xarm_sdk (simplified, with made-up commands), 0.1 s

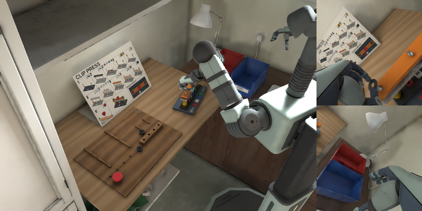R 428 -350 317, 0 0 -100, 100 0 0, 81, tips 13 -10 103, 18 89 104, 3 90 105, -11 90 102. L 520 159 142, 0 -1 -100, -82 -57 0, 10, tips 14 -23 90, 15 -53 92, 5 -37 57, -8 -35 50. Base. Camera -394 822 1091, 64 -35 -69, -48 -88 0
right.set_servo_cartesian([427.9, -349.8, 317.3, -179.9, 0.0, 90.0])
right.set_gripper_position(850)
right.move_thumb(12.6, -10.4, 103.3)
right.move_index(17.7, 89.0, 104.3)
right.move_middle(3.3, 89.6, 105.3)
right.move_ring(-10.5, 89.9, 102.2)
left.set_servo_cartesian([520.1, 159.4, 142.5, 180.0, -0.3, -54.9])
left.set_gripper_position(103)
left.move_thumb(14.2, -22.5, 90.1)
left.move_index(14.7, -53.1, 91.7)
left.move_middle(5.2, -36.6, 57.0)
left.move_ring(-8.2, -35.3, 50.3)
base.move(0.0, 0.0, 0.0)

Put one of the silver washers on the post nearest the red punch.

right.set_servo_cartesian([427.6, -350.0, 317.3, -179.8, 0.1, 90.0])
left.set_servo_cartesian([519.8, 160.0, 140.4, 179.9, -0.4, -54.9])
left.set_gripper_position(82)
left.move_thumb(14.1, -23.3, 89.5)
left.move_index(14.9, -50.7, 90.7)
left.move_middle(5.2, -36.6, 57.1)
left.move_ring(-8.1, -35.3, 50.4)
base.move(0.1, -0.1, 0.0)
